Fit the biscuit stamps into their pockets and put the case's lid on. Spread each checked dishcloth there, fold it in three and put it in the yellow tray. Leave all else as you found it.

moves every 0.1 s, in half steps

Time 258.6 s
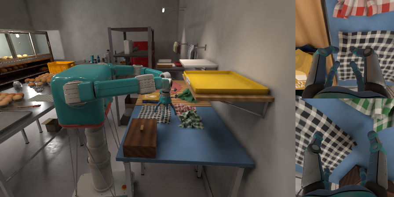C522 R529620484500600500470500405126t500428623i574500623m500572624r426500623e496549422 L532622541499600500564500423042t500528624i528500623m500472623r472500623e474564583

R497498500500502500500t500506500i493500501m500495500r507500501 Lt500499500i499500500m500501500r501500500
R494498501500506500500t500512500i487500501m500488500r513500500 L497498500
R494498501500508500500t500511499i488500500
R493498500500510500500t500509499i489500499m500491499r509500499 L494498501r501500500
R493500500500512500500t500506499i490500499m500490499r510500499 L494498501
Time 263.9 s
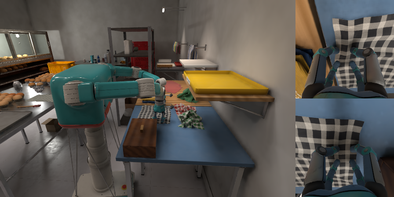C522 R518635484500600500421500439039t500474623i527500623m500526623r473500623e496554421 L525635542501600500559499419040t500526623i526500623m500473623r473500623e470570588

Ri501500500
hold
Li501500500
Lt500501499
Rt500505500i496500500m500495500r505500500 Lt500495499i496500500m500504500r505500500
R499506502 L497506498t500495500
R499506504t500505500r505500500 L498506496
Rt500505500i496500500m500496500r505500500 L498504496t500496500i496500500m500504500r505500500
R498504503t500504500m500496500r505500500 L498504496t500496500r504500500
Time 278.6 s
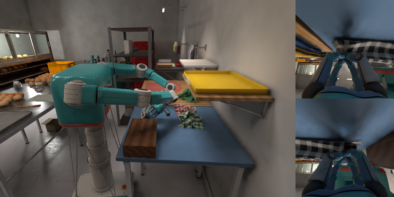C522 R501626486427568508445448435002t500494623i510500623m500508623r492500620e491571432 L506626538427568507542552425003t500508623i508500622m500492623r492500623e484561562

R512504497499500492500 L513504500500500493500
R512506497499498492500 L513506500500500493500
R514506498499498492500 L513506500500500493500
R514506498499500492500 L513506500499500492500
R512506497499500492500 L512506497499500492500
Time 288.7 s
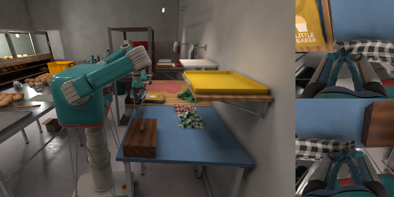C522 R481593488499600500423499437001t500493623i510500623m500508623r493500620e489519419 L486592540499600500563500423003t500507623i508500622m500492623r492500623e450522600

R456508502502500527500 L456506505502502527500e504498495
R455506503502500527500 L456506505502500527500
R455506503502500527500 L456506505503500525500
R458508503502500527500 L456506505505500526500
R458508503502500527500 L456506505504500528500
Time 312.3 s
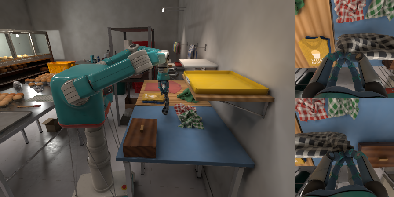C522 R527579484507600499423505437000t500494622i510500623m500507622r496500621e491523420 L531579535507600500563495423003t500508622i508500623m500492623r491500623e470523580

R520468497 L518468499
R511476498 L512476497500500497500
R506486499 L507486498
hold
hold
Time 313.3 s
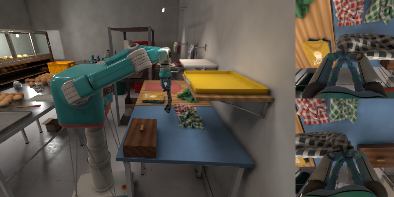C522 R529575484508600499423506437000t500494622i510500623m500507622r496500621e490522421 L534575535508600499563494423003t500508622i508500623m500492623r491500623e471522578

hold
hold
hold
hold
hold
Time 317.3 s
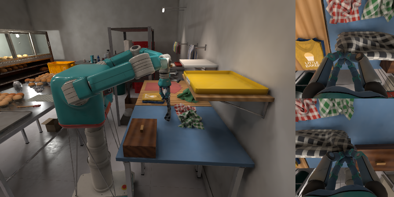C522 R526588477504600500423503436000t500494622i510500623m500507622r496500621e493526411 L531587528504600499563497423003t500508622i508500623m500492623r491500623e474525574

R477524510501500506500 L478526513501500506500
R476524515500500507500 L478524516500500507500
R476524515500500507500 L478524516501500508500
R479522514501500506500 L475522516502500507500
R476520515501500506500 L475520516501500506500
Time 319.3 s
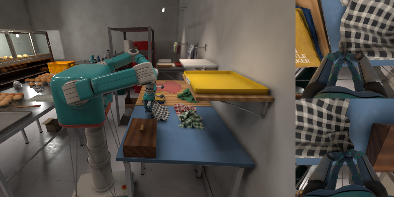C522 R499615487494600501423496436000t500494622i510500623m500507622r496500621e495536419 L504615538493600500563504423003t500508622i508500623m500492623r491500623e467533590

R469522501 L469522504
R472522501 L470520503
R472522501 L470522503500500497500
R470522503 L472522504
R469522501500500497500 L469522504
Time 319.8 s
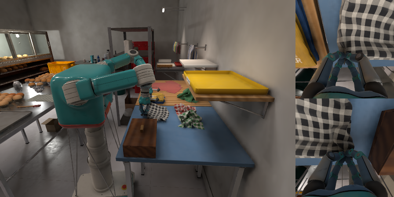C522 R491622488494600501423496436000t500494622i510500623m500507622r496500621e495538421 L496621539495600500563503423003t500508622i508500623m500492623r491500623e465535593

R470522500 L470522503
R470522503500500497500 L470522503500500497500
R472522501499500494500 L472522504499500494500
R472522501499500494500 L472522504499500494500
R472520501499500494500 L470520503501500496500
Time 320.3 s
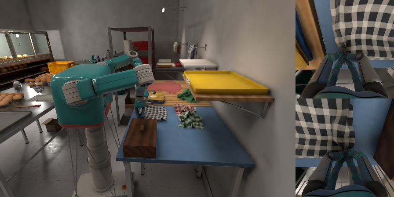C522 R483629488498600500423499436000t500494622i510500623m500507622r496500621e494540425 L488628540498600499563501423003t500508622i508500623m500492623r491500623e463538596

R476518502 L476516502501500496500
R484512501500500497500 L483512502
R493504500
hold
L497498500
hold
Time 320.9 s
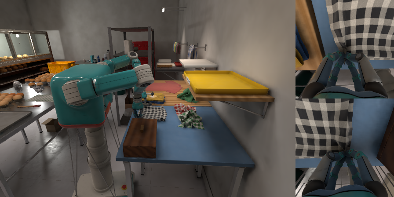C522 R481631489500600500423500436000t500494622i510500623m500507622r496500621e494541428 L486631540500600500563500423003t500508622i508500623m500492623r491500623e462540597

R497498500
R496502499 L497500500
R496504499 L496504502
R493508500 L493508502501502498500
R493512500 L492510501
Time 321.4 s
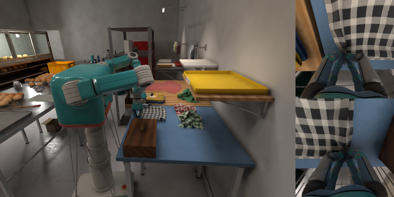C522 R480633489500600500423500436000t500494622i510500623m500507622r496500621e493541428 L485633540500600500563500422003t500508622i508500623m500492623r491500623e462541597

R493510500 L493508500
R496508499500502500500 L494506501
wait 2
R498500499
hold
Rt500527477i460500461m500464463r533500466 Lt500472477i463500463m500539461r538500463
R497500498t500518486i470500475m500474477r523500479 L499498502t500482486i473500476m500529475r528500476
R495500496t500496497i495500493m500498494r499500496 L496498505t500502497i497500494m500504494r504500494
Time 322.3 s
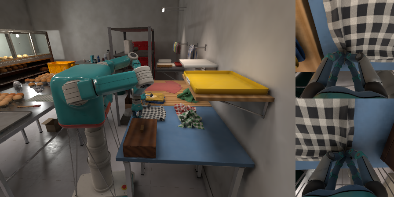C522 R479635489500600500422500437000t500494622i510500623m500507622r496500621e493543429 L484634540500600500563500422003t500508622i508500623m500492623r491500623e463542597

R494500495t500482501i515500500m500518501r479500502 L495498506t500518501i517500500m500483500r484500500
R494498495t500478502i518500501m500522502r475500504 L494498505t500520502i520500501m500480501r481500501
R495496496t500480502i519500502m500521503r478500504 L495498504t500518502i520500502m500479502r480500502
R495496496t500492501i509500501m500510501r490500502 L496498502t500506500i509500501m500490501r491500501
R495498496t500499500m500503500r497500500 L495496504m500497500
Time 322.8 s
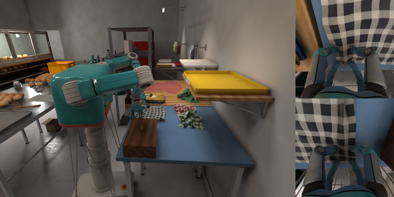C522 R478635488500600500422500437045t500470623i528500623m500528623r473500623e493542429 L483634541500600500563500422045t500529623i528500623m500471623r471500623e462542598

R495498496t500502500i499500500 L495496504m500501500r501500500
R495498496i499500500m500499500 L495498504t500499500
R495498496 L495500504
R492500497 L496500505
R492500497 L496500505
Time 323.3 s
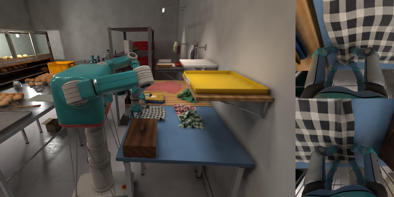C522 R477635487500600500422500437042t500472623i528500623m500528623r472500623e494542428 L482635543500600500563500422043t500528623i528500623m500472623r472500623e460542599

R494500498 L495500504
R495500496 L495500504
hold
Rm500501500 Li499500500
hold
hold
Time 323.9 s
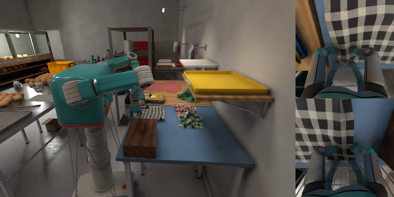C522 R476635486500600500422500437042t500472623i527500623m500527623r472500623e494542428 L481635543500600500563500422042t500528623i528500623m500473623r472500623e460542600

R498484499 L500484500
R503468500r500500501 L503468500500498500500m500499500
R516456499500502500500 L515456496
R531454499498506499500 L529454495
R546458499500510500500 L546458495
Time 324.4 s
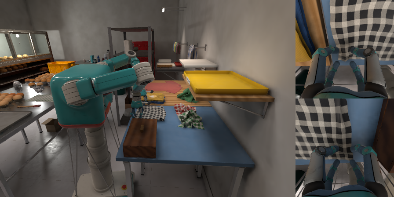C522 R481626486500600500420500439043t500472623i528500623m500528623r472500624e494537425 L486626543500600500564500423043t500528623i527500623m500472623r472500623e459538600

R554464498500512500500r500500499 L556466492
R558468499500512500500 L559470492
R558468499500512500500 L557470491
R558470499500512500500 L558472493e520488477
R560472498500512500500 L559474492
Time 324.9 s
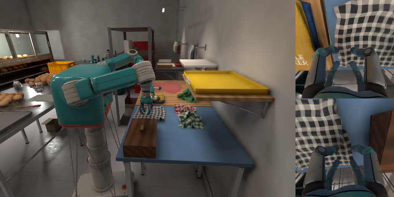C522 R497618485500600500414500449043t500472623i528500623m500528623r472500623e495535420 L503618541500600500563500423043t500528623i527500623m500472623r472500623e463535594

R561482496500518500500 L556482492
R561490496500524500500 L555490494
R564494496498526499500 L554498495
R565496494500526497500 L555500494
R563498493501526498500 L555502494
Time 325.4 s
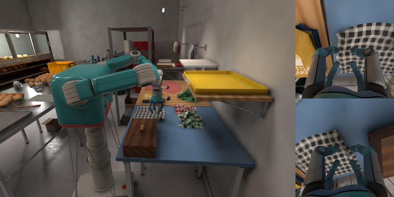C522 R515617484500600500405500470043t500472623i528500623m500528623r472500623e495538419 L518617539500600500563500423043t500528623i527500623m500472623r472500623e470537587

R560498493500526500500 L550502493
R550498497500520500500 L541500496
R534496498500514500500 L530498497
R517496498 L514498498
R504498498500502497500
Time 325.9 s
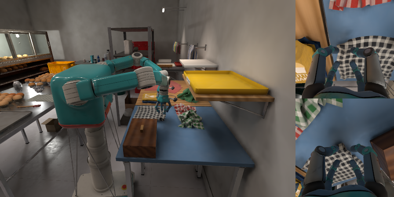C522 R525617483499600500401499483043t500472623i528500623m500528623r472500623e496541420 L527618538500600500563500423043t500528623i527500623m500472623r472500623e475540582

R497498500
hold
hold
hold
R498502503500494500500 L496502502500498500500
R496508505500484500500 L493506502500496500500
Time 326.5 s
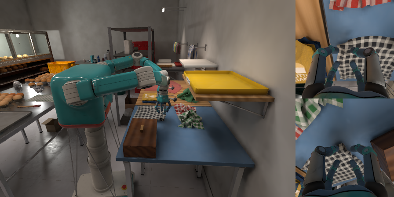C522 R525617483500600500402500482043t500472623i528500623m500528623r472500623e496541421 L527618538500600500564500423043t500528623i527500623m500472623r472500623e475540582

R496514509502476501500 L490512503500494500500
R494518511502470501500 L489518502500494500500
R494520511500466500500 L487520500500494500500
R494520511500466500500 L489518502498492499500
R494520511500466500500 L490518503498492499500
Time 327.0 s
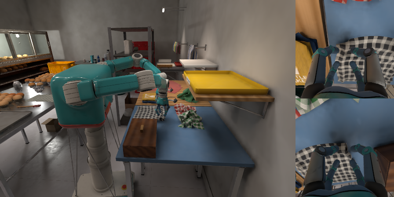C522 R524623486500600500411500455043t500472623i528500623m500528623r472500623e496546423 L524623539500600500569500427043t500528623i527500623m500472623r472500623e474542583

R496522509500468500500 L489522502500492500500
R497530508500476500500 L490530500500494500500e502506497
R496538505500484500500 L492536501500494500500e504510495
R498534503500490500500e497522510 L494530501500494500500e507514498
R496524502 L496522499e504516498
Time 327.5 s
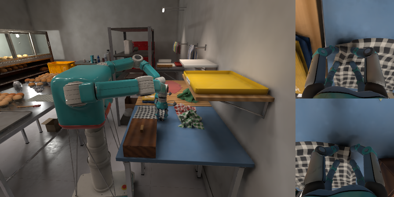C522 R524632488499600499422499437043t500472623i528500623m500528623r472500623e495553426 L522632539500600499573500432043t500528623i527500623m500472623r472500623e475546583

R498510503501498498500 L497508500
hold
hold
R498496499 L500496500
hold
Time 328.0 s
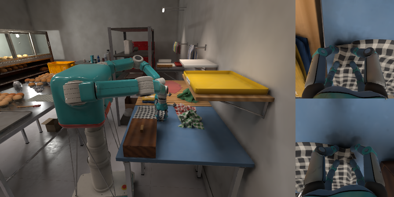C522 R523634488500600500423500437043t500472623i528500623m500528623r472500623e495554427 L522634539500600499573500432043t500528623i527500623m500472623r472500623e475546583

L498500499
L498504499
L498506499
L498506499
L497506500i501500501
Lm500501500
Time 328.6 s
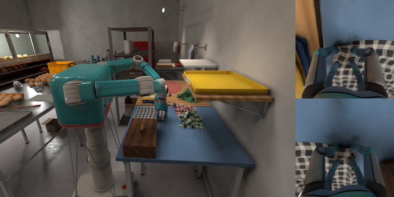C522 R523633488500600500422500437043t500472623i528500623m500528623r472500623e495554427 L522635539501600500573499432043t500528623i527500622m500472623r472500623e475547582

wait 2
Lt500498500i500500501m500502500r502500500
Lt500496500i497500501m500504500r504500500
Lm500504500r504500500
Lt500496500i497500501m500504500r504500500
Lt500496500i497500501m500504500r504500500
Lt500496500i497500501m500504500r504500500
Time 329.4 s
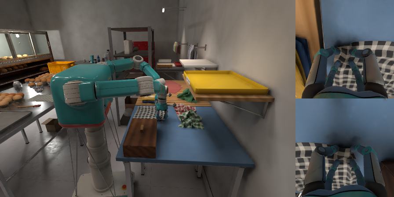C522 R523634488500600500423500437043t500472623i528500623m500528623r472500623e495554427 L523635539501600500573499432032t500522623i523500622m500477623r477500623e475547582

Lt500496500i497500500m500504500r505500500
Lt500496500i496500500m500504500r505500500
Lt500496500m500504500r505500500
L497506500t500496500i497500501m500504500r505500500
L497506500t500496500i497500501m500504500r505500500
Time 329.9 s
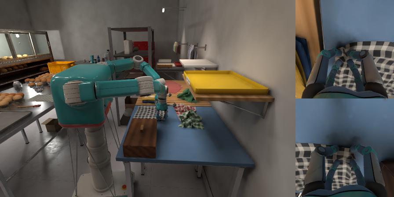C522 R523633488500600500423500437043t500472623i528500623m500528623r472500623e495554427 L523635539500600500573499432022t500516623i518500622m500482623r483500623e475547582

Lt500496500i497500501m500504500r505500500
Lt500495500i496500501m500504500r505500500
Lt500495500i496500501m500505500r505500500
Lt500495500i496500501m500505500r505500500
L497506500t500494499i495500500m500505500r506500499
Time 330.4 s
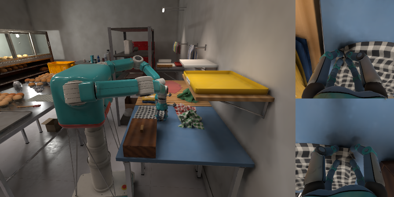C522 R523633488500600500422500437043t500472623i528500623m500528623r472500623e495554427 L523634539501600499573499432012t500511624i512500623m500486624r489500624e475547582

Lt500493499i495500500m500506500r506500499
L497506500t500496499i494500500m500504499r507500499
L496506502t500498499i496500500m500502499r502500499
L496506502t500486492i484500490m500518490r518500489
Lt500475483i469500476m500533476r533500474
L496504499t500467473i461500460m500542460r541500458
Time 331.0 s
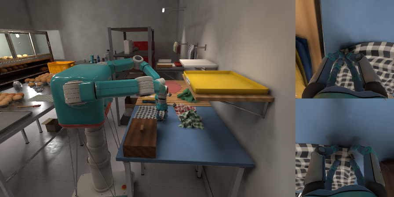C522 R523634488500600500422500437043t500472623i528500623m500528623r472500623e495554427 L523634539500600499573499432009t500509624i509500623m500488624r491500624e475547582

hold
L497504500
L496506502
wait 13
Rt500505500i495500500m500495500r504500500
hold
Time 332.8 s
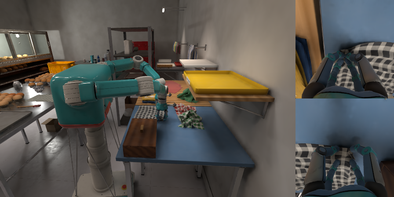C522 R523633488500600500422500437038t500475623i525500623m500526623r474500623e495554427 L523634539500600499573499432007t500509624i508500623m500488623r492500624e475547582

Rt500505500i495500500m500495500r504500500
Rt500505500i495500500m500495500r504500500
Rt500505500i495500500m500495500r504500500
Rt500505500i495500500m500495500r504500500
Rt500505500i495500500m500495500r504500500
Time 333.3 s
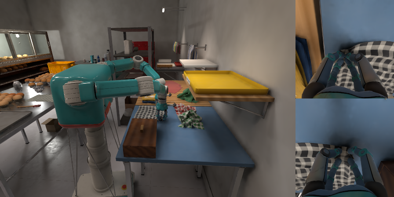C522 R523633488500600500422500437023t500482623i518500623m500519623r480500623e495554427 L523634539500600499573499432007t500509624i508500623m500488623r492500624e475547582

Rt500505500i495500500m500495500r504500500
Rt500505500i495500500m500495500r504500500
Rt500505500i494500500m500495500r504500500
Rt500505500i494500500m500495500r505500500
Rt500505500i494500500m500494500r505500500
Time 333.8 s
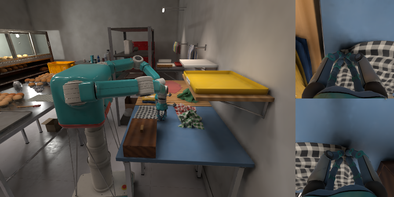C522 R523633488500600500422500437009t500490623i511500624m500512624r485500623e495554427 L523634539500600499573499432007t500509624i508500623m500488623r492500624e475547582

Rt500505500i494500500m500494500r505500500
Rt500506499i493500499m500494499r505500500
Rt500507499i491500500m500493499r505500500
Rt500503498i493500499m500493501r505500500
Ri495500497m500492502r506500500
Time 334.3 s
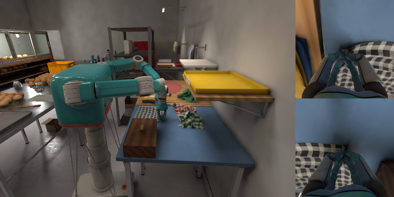C522 R523633488500600500422500437002t500491625i510500627m500506626r491500624e495554427 L523634539500600499573499432007t500509624i508500623m500488623r492500624e475547582

Ri496500496m500491499r506500499
Rr509500501
Rr510500500
Rt500505497i490500495m500490495r514500495
Rt500517490i472500482m500472482r529500477
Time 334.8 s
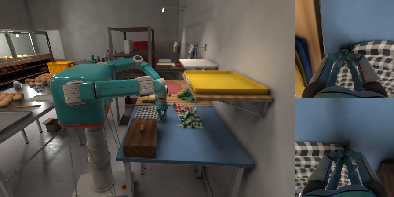C522 R523633488500600500422500437000t500491624i510500625m500503626r493500628e495554427 L523634539500600499573499432007t500509624i508500623m500488623r492500624e475547582

Rt500527480i460500465m500459463r540500458
Rt500531474i457500455m500456453r543500449
Ri460500457r543500451
Rr542500452
Rr542500453
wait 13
R500492500497500500500
R500486500494500501500
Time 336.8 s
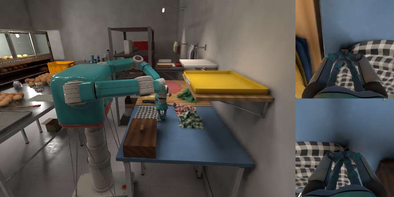C522 R524633488500600499422499437000t500493623i507500624m500499625r493500626e495553427 L523634539500600499573499432007t500509624i508500623m500488623r492500624e475547582

R498480499492500501500
R498474499489500502500
R498472499487500500500m500458455
R497474498486500502500
R498474496484500501500m500461454
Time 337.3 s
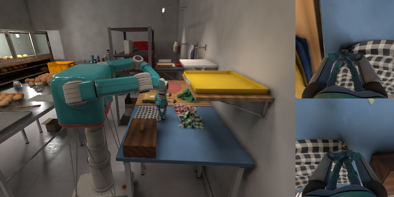C522 R523626487498599487422491438000t500494623i507500624m500500625r493500626e493551432 L523634539500600499573499432007t500509624i508500623m500488623r492500624e475547582

R496476495486500502500t500528476m500465453
R495480496489500502500
R500484497492500501500m500465455r541500453
R498492499t500522482i465500467m500470467r536500464
Rt500516488i472500477m500477478r529500475
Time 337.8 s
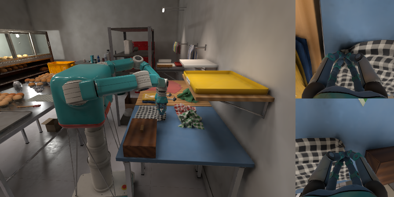C522 R523623486497598480423485438000t500494622i507500624m500501623r493500625e491549436 L523634539500600499573499432007t500509624i508500623m500488623r492500624e475547582

Rt500509493i481500486m500485487r521500484
Rt500502498i491500494m500494495r511500493
Rt500499499i496500497m500499498r506500496
R501498498501500498500t500494501i502500499m500506500r499500498
R504498495504500498500t500484502i513500500m500519502r487500500
R506500492506500499500t500479501i521500500m500526502r479500499
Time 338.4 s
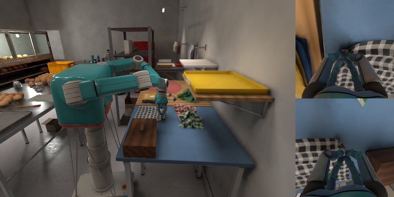C522 R523623485498598481423486438009t500486622i512500623m500508622r489500624e492549434 L523634539500600499573499432007t500509624i508500623m500488623r492500624e475547582

R507502490508500499500m500522501
R507504490508500499500t500492500i511500500m500513500
R507504490508500499500t500498500m500505500r495500500
R507502490508500499500i501500499
R508502489508500499500t500501500r501500500
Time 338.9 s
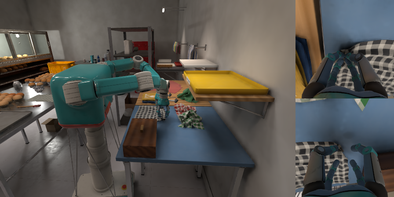C522 R526624483499599489422492437045t500470623i529500624m500528623r471500624e494548428 L523634539500600499573499432007t500509624i508500623m500488623r492500624e475547582

R508504489508500499500i499500500
R508504489508500499500t500501500m500499500
R507502490511500498500
R507502490510500497500i499500500
R506502492506500499500t500501501r501500500
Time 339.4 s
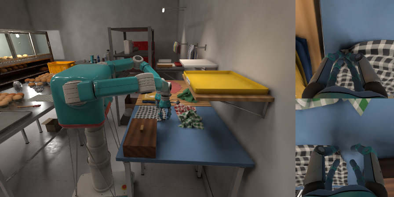C522 R528626480501600497422499437043t500472623i528500623m500528623r472500624e496548421 L523634539500600499573499432007t500509624i508500623m500488623r492500624e475547582

R504500495504500501500
Rt500501500i499500500
R498498499
hold
hold
R500504500
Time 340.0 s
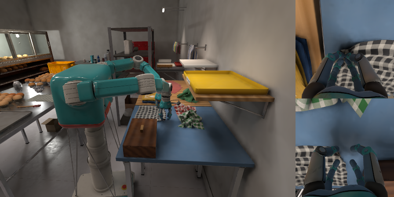C522 R529626479500600499422500437042t500473623i527500623m500528623r473500624e497549419 L523634539500600499573499432007t500509624i508500623m500488623r492500624e475547582

R500514500
R497524500
R497528500501498498500
R499524502
R498516499
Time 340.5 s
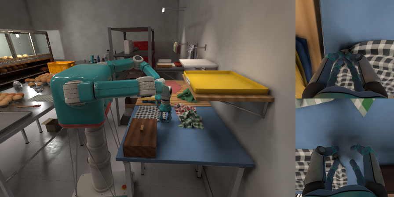C522 R529633479501600500423500436042t500473623i527500623m500528623r473500624e497553420 L523634539500600499573499432007t500509624i508500623m500488623r492500624e475547582

R500506500
R500500500
hold
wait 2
R499500502
R499502502
